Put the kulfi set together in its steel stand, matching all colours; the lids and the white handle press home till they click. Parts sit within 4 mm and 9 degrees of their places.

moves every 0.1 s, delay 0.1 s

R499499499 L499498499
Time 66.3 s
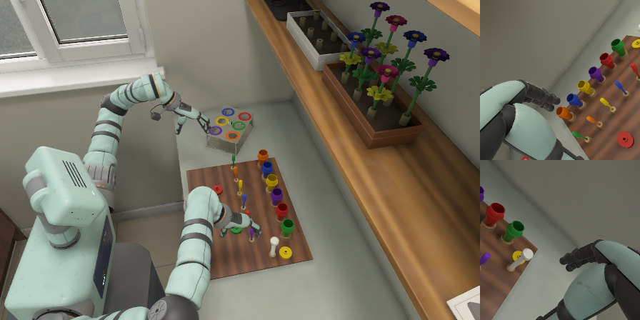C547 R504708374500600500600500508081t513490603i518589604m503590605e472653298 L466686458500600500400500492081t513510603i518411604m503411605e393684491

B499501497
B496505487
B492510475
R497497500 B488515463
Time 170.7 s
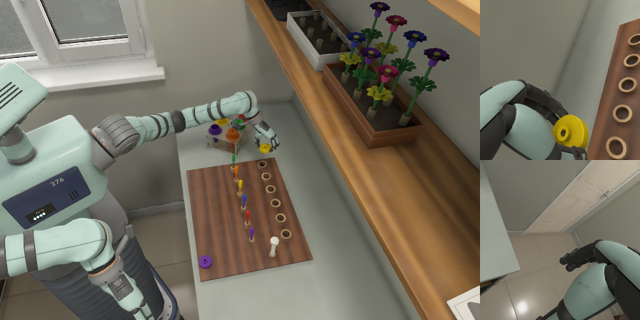C547 R449681314500600500565500424081t513490603i518589604m503590605e365619306 L530723478500600499408500539038t513489604i518438605m503437605e442706495

L476497548501483500500
L475498547500483500500
L474499547500483500500
L473500546501483500500e477501505
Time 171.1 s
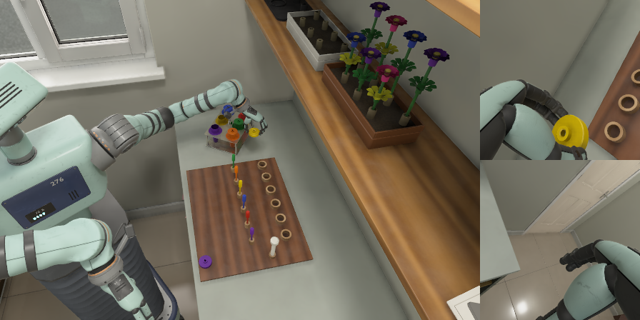C547 R449681314500600500564500424081t513490603i518589604m503590605e365619306 L520722499500600499401500514038t513489604i518438605m503437605e430706500

L471502545501483501500e478502503
L470503544500484501500e478502502
L469503543500484500500e479502501
L468504542501484500500e479501501
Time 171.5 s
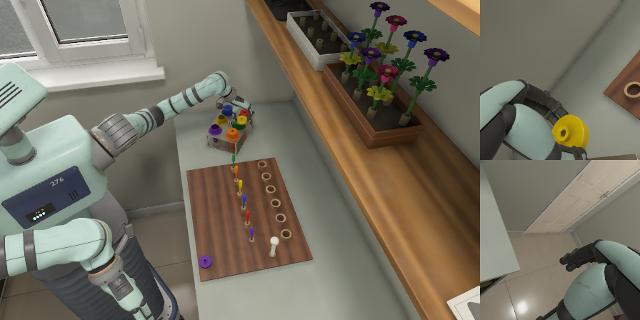C547 R449681315500600500564500424081t513490603i518589604m503590605e365619306 L509723520500600499401500488038t513489604i518438605m503437605e420707502

L467505541501484500500e480501500
L467506539501484500500e483502499
L469511536501486500500e485505497
L473516530500488500500e489507496
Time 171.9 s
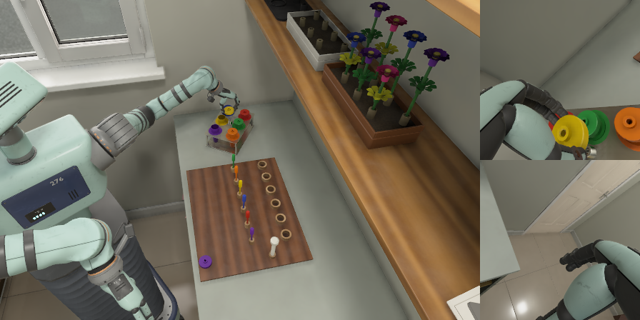C547 R449681315500600500564500424081t513490603i518589604m503590605e365619306 L495726538500600500407500464038t513489604i518438605m503437605e411707502

L483519518500492501500t500485498m501505499
L492520507
L498512501501499500500
L499503499
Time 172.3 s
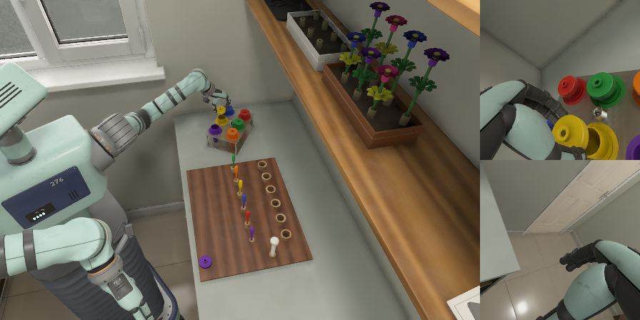C547 R449681315500600500564500424081t513490603i518589604m503590605e365619306 L487735547500600499412500453038t513489604i518438605m503437605e407711499

hold
hold
hold
hold
L501498499
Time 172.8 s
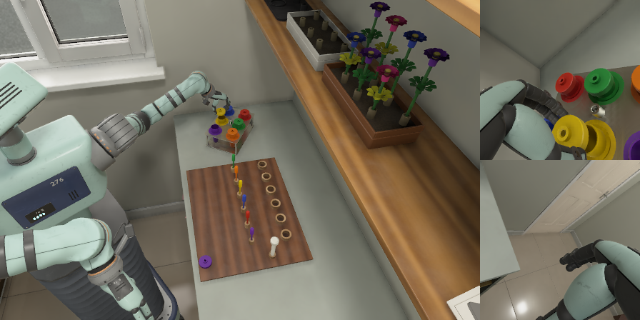C547 R449681315500600500564500424081t513490603i518589604m503590605e365619306 L487736547500600500412500453038t512489604i518438605m504437605e407711499

hold
hold
hold
L500507499497500501500
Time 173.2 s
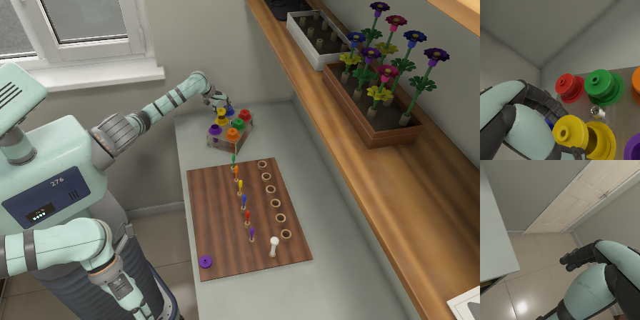C547 R449681315500600500564500424081t513490603i518589604m503590605e365619306 L487736547500600500412500453038t512489604i518438605m504437605e407711499

L501516499495500502500
L501516500496500502500
L500511500
L499507500
